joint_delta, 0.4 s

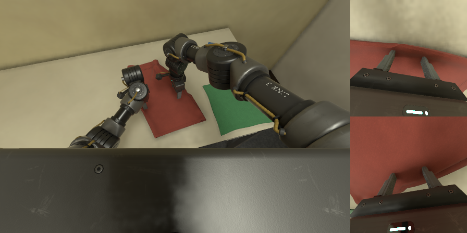R joints 70 -14 -106 29 -68 -1 26, 575 -7 182, 0 0 -100, 94 34 0, 70. L joints 22 3 -33 84 52 -108 90, 509 169 182, 1 0 -100, 94 35 1, 69. Torso joints 826. Base. Head 0 66. Camera 110 0 877, 41 0 -91, 0 -100 0

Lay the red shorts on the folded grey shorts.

R486472472432514533473500 L493487517480498525486500 B500500500 E501500
